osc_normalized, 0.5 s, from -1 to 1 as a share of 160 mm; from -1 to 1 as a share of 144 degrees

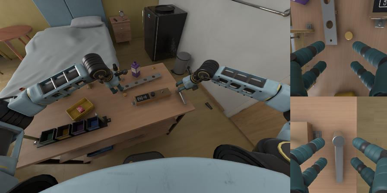R 496 -308 86, 37 6 -93, 17 -98 0, 40, tips 19 -28 131, 19 28 131, -19 28 131, -19 -28 131. L 517 93 150, 42 -13 -90, -90 -21 -38, 41, tips 19 28 131, 19 -28 131, -19 -28 131, -19 28 131. Base. Camera 125 -11 567, 57 -8 -82, -14 -99 0

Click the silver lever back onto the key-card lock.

[0.013, 0.003, -0.223, 0.000, 0.000, 0.004, 0.28, 0.000, 0.000, 0.000, 0.000, 0.000, 0.000, 0.000, 0.000, 0.000, 0.000, 0.000, 0.000, 0.000, 0.000, 0.000, 0.000, 0.000, 0.000, 0.26, 0.000, 0.000, 0.000, 0.000, 0.000, 0.000, 0.000, 0.000, 0.000, 0.000, 0.000, 0.000, 0.000, 0.000, 0.000]
